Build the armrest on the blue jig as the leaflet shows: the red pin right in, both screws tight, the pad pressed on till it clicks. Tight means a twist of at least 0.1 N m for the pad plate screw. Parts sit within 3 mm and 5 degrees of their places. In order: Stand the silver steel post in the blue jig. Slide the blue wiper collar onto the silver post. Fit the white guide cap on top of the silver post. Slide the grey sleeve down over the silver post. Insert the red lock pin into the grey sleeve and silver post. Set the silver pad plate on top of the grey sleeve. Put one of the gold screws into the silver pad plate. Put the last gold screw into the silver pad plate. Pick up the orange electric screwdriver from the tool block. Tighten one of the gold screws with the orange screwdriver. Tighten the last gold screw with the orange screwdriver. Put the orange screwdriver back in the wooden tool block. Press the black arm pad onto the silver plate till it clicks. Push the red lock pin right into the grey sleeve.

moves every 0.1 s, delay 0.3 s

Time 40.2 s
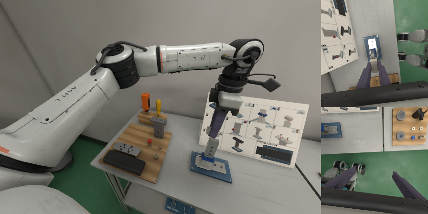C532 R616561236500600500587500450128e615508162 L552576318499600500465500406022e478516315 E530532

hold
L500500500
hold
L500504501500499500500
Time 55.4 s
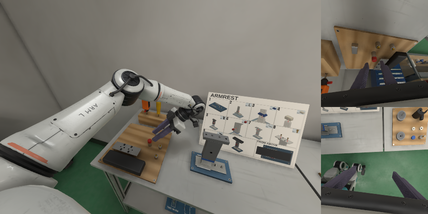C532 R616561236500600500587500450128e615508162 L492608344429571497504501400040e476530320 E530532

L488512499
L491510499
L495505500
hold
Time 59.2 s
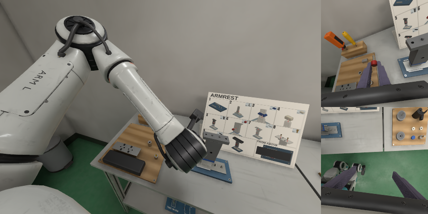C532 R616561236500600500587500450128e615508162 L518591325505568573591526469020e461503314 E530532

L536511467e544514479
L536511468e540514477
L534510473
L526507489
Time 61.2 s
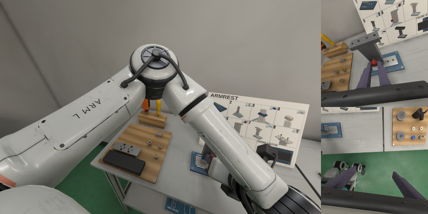C532 R616560236500600500587500450128e615508162 L551600308506568573591526468020e498515300 E530532

L503500506
hold
L500499501
hold
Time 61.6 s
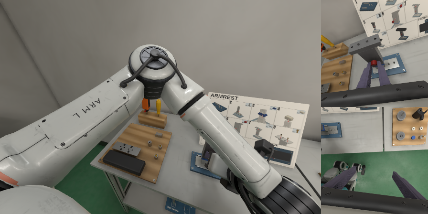C532 R616560236500600500587500450128e615508162 L552600311506568573591526469020e497515301 E530532

hold
L500500500500499500518
hold
hold
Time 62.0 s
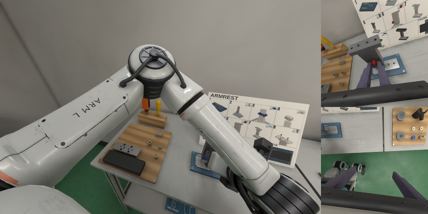C532 R616560236500600500587500450128e615508162 L552600312506568573591526468020e496515301 E530532

hold
hold
hold
L500499499
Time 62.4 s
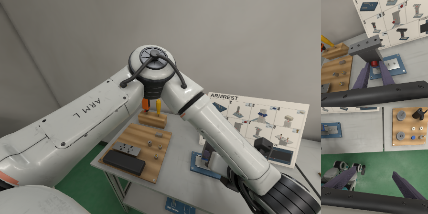C532 R616560236500600500587500450128e615508162 L552600312505568573592526469038e497516301 E530532

L500493493
L499487486500501500514
L496483481498505502500
L491484482496509505500
L477494497495513507500
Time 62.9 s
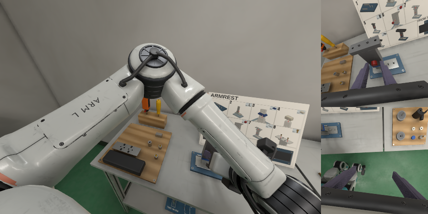C532 R616560236500600500587500450128e615508162 L552598309506568573592525469038e497515301 E530532

L462505511493516508500
L455509517492517508500
L454510517492517508500e438494527
L454510517493517509500e434496521
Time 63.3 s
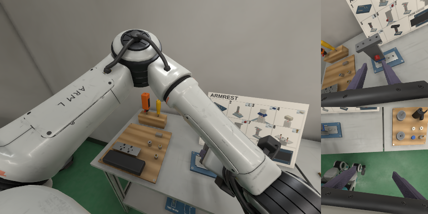C532 R616561236500600500587500450128e614508162 L544594306512573567583530453052e490509304 E530532

L454510516493517509500e430501516
L454510516492517509500e426506510
L453509516492517509500e425509503
L453509516493517509500e425515496
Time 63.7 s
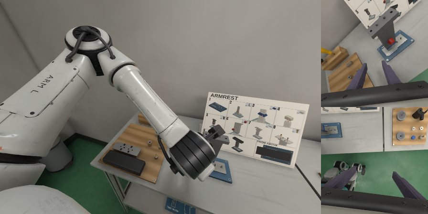C532 R616561236500600500587500450128e615508162 L524598313519582554563532429052e463507316 E530532

L454510516493517509500e426527492
L454510516493517509500e428537487
L452509517493517509500e436537480
L452509517493517509500e447535476
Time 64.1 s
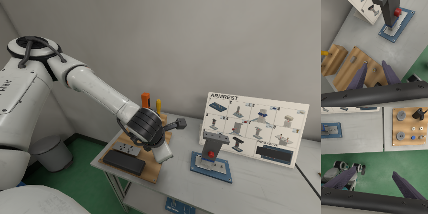C532 R616560236500600500587500450128e615508162 L503602320520590539537530412052e429511318 E530532

L452509516493517509500e456530474
L451509516493518509500
L452509516493518509500
L455510516493517509500
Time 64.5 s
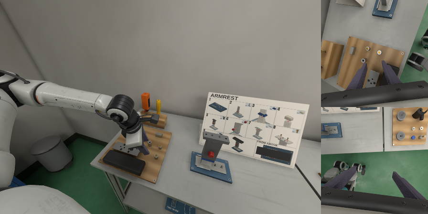C532 R616561236500600500587500450128e615508162 L482607328516596523509522403052e400528310 E530532

L459512515493517509500
L472516510495514508500
L486518504497510506500
L496511501
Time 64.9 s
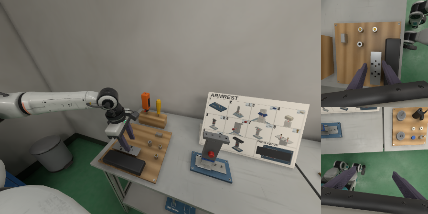C532 R616560236500600500587500450128e615508162 L462611335509599509481510402052e387537300 E530532

L499503501500502501500
hold
hold
L501500500
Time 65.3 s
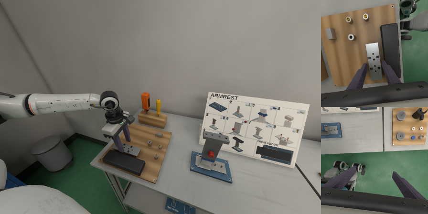C532 R616560236500600500587500450128e615508162 L456616337503600503468504405052e388538300 E530532

hold
L500503500499500501500
L501509501497500503500
L501514501497500503500
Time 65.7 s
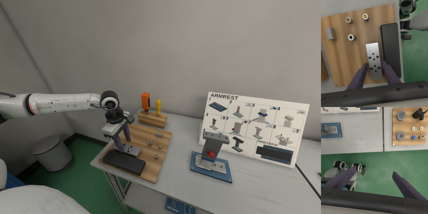C532 R616560236500600500587500450128e615508162 L456616337503600504468504405052e388538300 E530532

L501516501498500502500
L500513500e503505504
hold
L499501500
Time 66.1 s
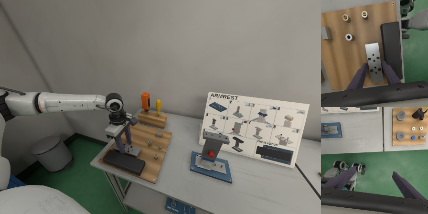C532 R616560236500600500587500450128e614508162 L457621337500600500467500405052e391536304 E530532

hold
L500500500500500500460
L500500500500500500460
L500500500500500500460
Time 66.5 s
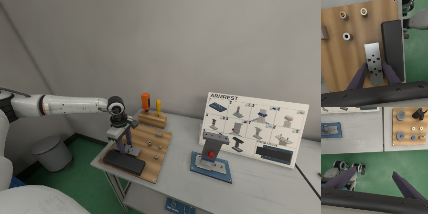C532 R616561236500600500587500450128e615508162 L457624337499600500467499405052e392538305 E530532

L500500500500500500460
L500500500500500500490
L500500500500500500490
L500500500500500500490
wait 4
L501488500
L503474499
L510463498
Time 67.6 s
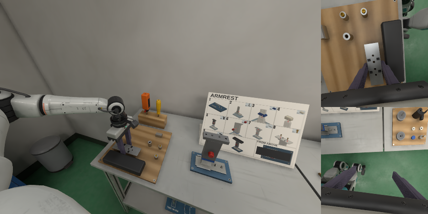C532 R616561236500600500587500450128e615508162 L457624337499600500467499405046e392538305 E530532

L520458496
L532462494500500500500
L542469492e531476521
L547474491
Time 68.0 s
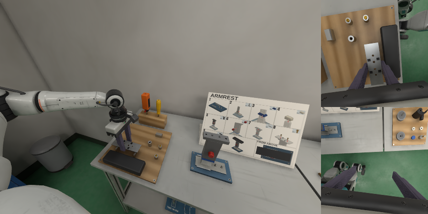C532 R616561236500600500587500450128e615508162 L459614337500600500468500405046e392537304 E530532

L547475491
L547476491
L548475491
L548475491e543478510
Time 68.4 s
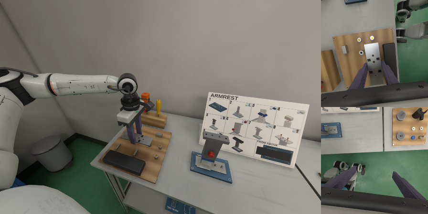C532 R616561236500600500587500450128e615508162 L476599333499600500468500405046e404527313 E530532

L547475491
L547475491
L548476491
L548476491
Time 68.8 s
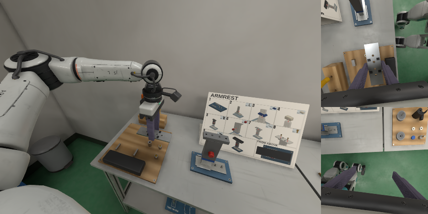C532 R616561236500600500587500450128e615508162 L497588329499600500468499405046e423518319 E530532

L547476491
L547476491501500499500e546485491
L548476491
L548477491
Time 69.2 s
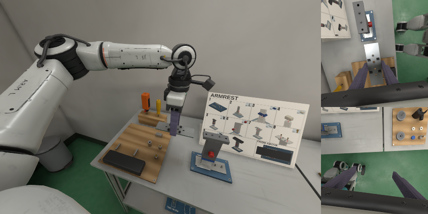C532 R616560236500600500587500450128e615508162 L518577325499600499468499405046e444511320 E530532

L547483491
L542502492
L534521494
L520528498
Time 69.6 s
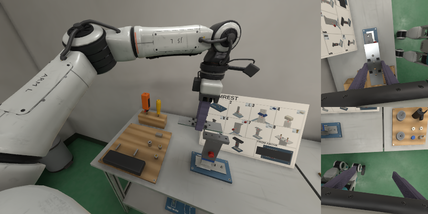C532 R616561236500600500587500450128e615508162 L540566320499600500468500405046e465506315 E530532

L507524500
L500514500
hold
hold
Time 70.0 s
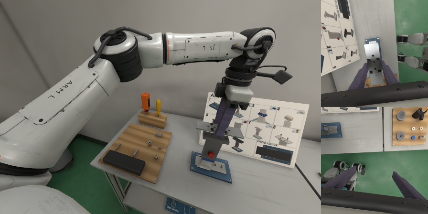C532 R616561236500600500587500450128e614508162 L554572317499600500468500405046e480510311 E530532

hold
L500503500500500501500
L500506499
L500507499
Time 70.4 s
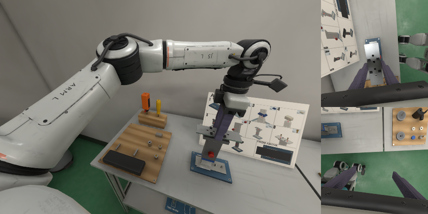C532 R616561236500600500587500450128e615508162 L554576317500600500468500405046e479511312 E530532

L500506500
L500506500
L500506500
hold
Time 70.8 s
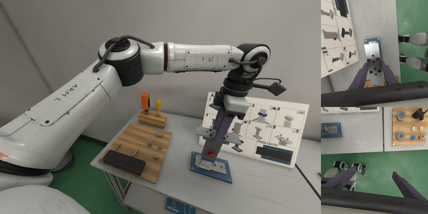C532 R616561236500600500587500450128e615508162 L554578317499600500468500405046e480512312 E530532

hold
L500501500
hold
L500501500501500500516
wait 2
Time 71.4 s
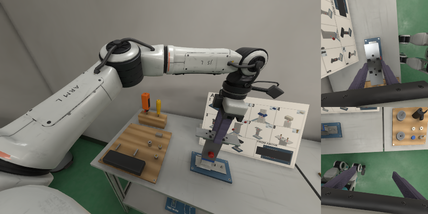C532 R616561236500600500587500450128e615508162 L555580317499600500468500405046e480513312 E530532

hold
hold
hold
L500498500500500500460
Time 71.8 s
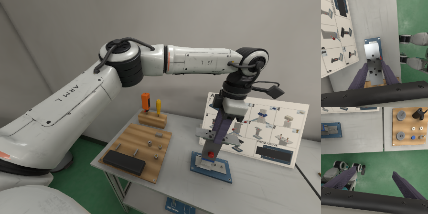C532 R616561236500600500587500450128e615508162 L554580317499600501468501405056e480513312 E530532

L500488500500500500460
L498477501500500500460
L488472505500500500463
L475475510e477485503
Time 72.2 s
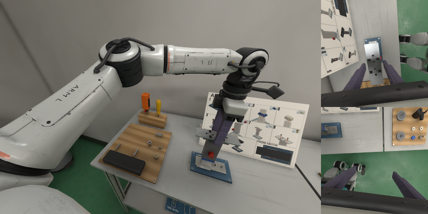C532 R616561236500600500587500450128e615508162 L554579317499600501468501405062e480513312 E530532

L464492514e465491510
L457509517e458501515
L455518518e456506515
L455519518
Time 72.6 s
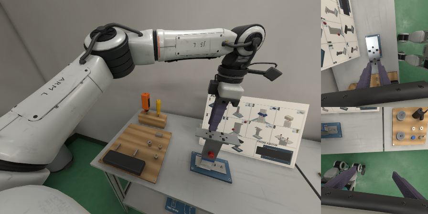C532 R616561236500600500587500450128e615508162 L547568320500600501468501405022e474508312 E530532

L455519518
L455521518
L458525517
L461530515
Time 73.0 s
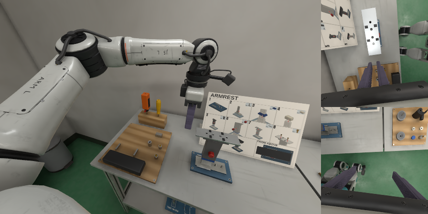C532 R616560236500600500587500450128e615508162 L527576329500600501468501405016e455509319 E530532

L466535513
L473540511499500500500e477517502
L481544508e486516502
L488545505
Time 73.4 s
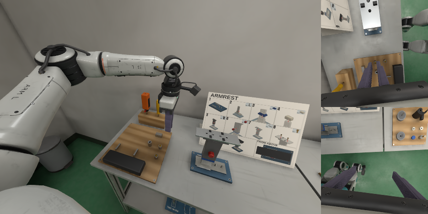C532 R616560236500600500587500450128e615508162 L509588336500600501468501405016e437516321 E530532

L494536503
L497525501
L499512500
hold
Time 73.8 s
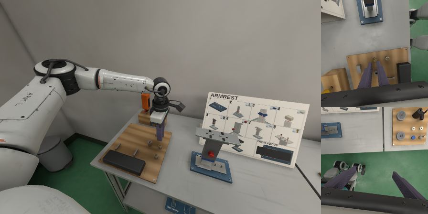C532 R616560236500600500587500450128e615508162 L501607339500600500468500405016e430524323 E530532

hold
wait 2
L501510501
L501520501
L500520500
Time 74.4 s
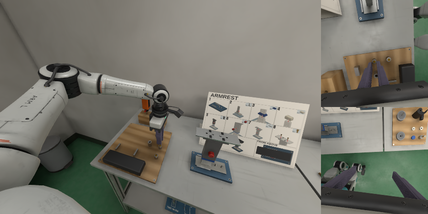C532 R616560236500600500587500450128e615508162 L501612339500600500468500405016e429527323 E530532

L500514500
L500507500
hold
L500500500
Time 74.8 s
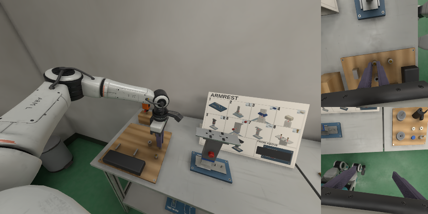C532 R616560236500600500587500450128e615508162 L501618339500600500468500405016e431530324 E530532

L500500500500500500484
hold
hold
hold
hold
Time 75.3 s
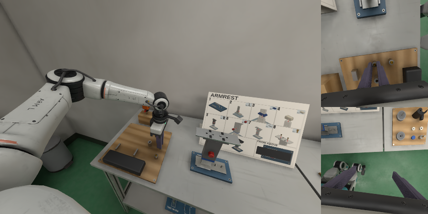C532 R616560236500600500587500450128e615508162 L501620339500600500468500405016e431531324 E530532

hold
L500489500
L500477500
L502465499
L505457498e500480496
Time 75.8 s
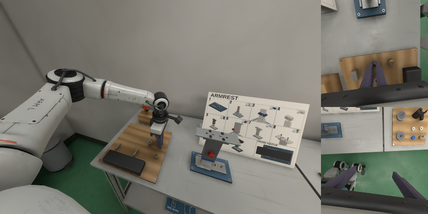C532 R616560236500600500587500450128e615508162 L501620339499600500468500405010e431531324 E530532

L511455495500500500500e506478496
L517456492e513480497
L525459490e521481498
L530463488e528481498
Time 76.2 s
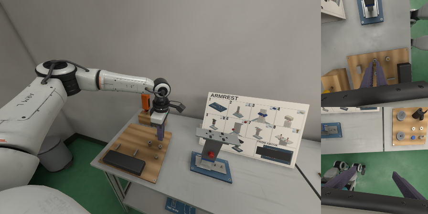C532 R616561236500600500587500450128e615508162 L503603339500600500468501405010e430525323 E530532

L534468486e532483497
L537470485e534485495
L537471485e534485493
L536470485
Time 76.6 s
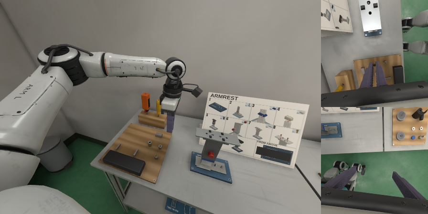C532 R616561236500600500587500450128e615508162 L514586334500600500468500405010e438516322 E530532

L536470485
L537473485
L536484485
L532497486
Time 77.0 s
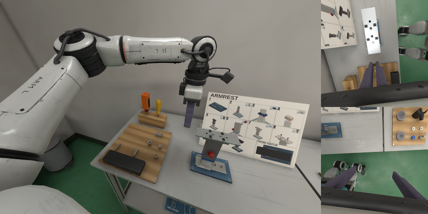C532 R616560236500600500587500450128e615508162 L531572327500600500468500405010e454509319 E530532

L520510492
L508516498
L501511500
L500504500
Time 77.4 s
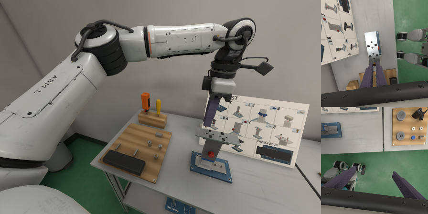C532 R616560236500600500587500450128e614508162 L545567320499600500468500405009e470506314 E530532

hold
hold
L500505500
L500509500
L500509500
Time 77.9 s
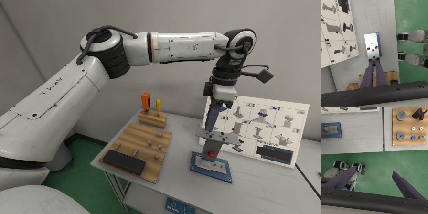C532 R616560236500600500587500450128e615508162 L546571320500600500468500405009e471508314 E530532

L500506501
L500506501
L500507500
L500505500
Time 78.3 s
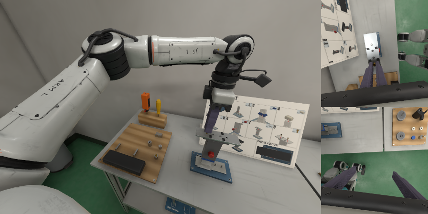C532 R616560236500600500587500450128e615508162 L546574320500600500468500405009e471510315 E530532

hold
hold
hold
L500500500500500500510
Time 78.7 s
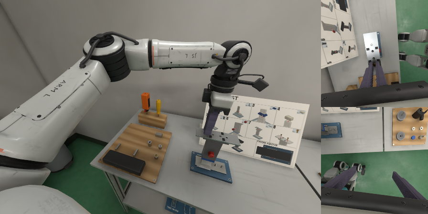C532 R616560236500600500587500450128e615508162 L546576320500600500468500405009e471511315 E530532

L500500500500500500509
hold
hold
hold
